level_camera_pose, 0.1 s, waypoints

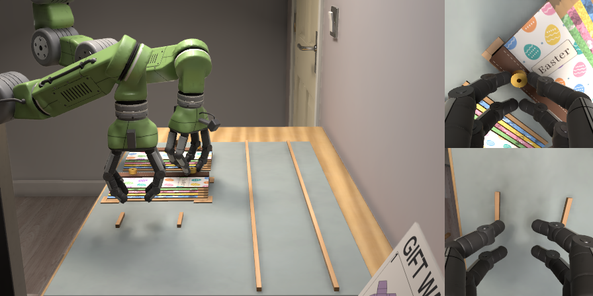R -170 406 1019, 0 100 0, 100 0 9, 32, tips 18 -24 147, 18 24 146, -18 23 146, -18 -23 146. L -87 439 1273, -8 99 8, -70 0 -71, 17, tips 18 16 147, 18 -17 148, -18 -8 144, -18 8 144. Base. Camera 1289, 0 30 95, 100 1 0
R457601505500600500600500509032t500500500i500500500m500500500r500500500 L478610568492599508430500429017t500500500i500500500m500500500r500500500 B500500500

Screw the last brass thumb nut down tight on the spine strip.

R458601505500600498600500509031 L477609567491599504464500407021t500502499i500498500m500498499r500503500
